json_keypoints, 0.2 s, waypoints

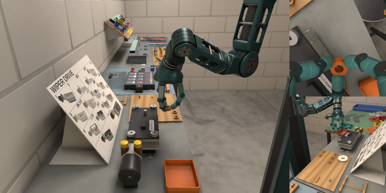R 334 180 987, 1 0 -100, -78 63 0, 20, tips 0 -16 152, 17 10 152, -17 10 153. Base. Camera 124 873 1329, 36 -85 -39, -92 -39 -2
{"arm": {"points": [333.6, 179.8, 1106.5, 349.8, 167.2, 986.6, 318.5, 192.4, 986.5], "thumb": [0.0, -16.1, 152.0], "index": [16.5, 9.5, 152.0], "middle": [-17.3, 10.0, 152.5]}, "base": [0.0, 0.0, 0.000]}

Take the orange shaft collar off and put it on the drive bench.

{"arm": {"points": [298.1, 172.4, 1073.5, 307.8, 164.4, 953.5, 288.1, 180.3, 953.5], "thumb": [0.0, -8.6, 148.5], "index": [6.1, 3.9, 146.5], "middle": [-5.2, 3.0, 146.5]}}
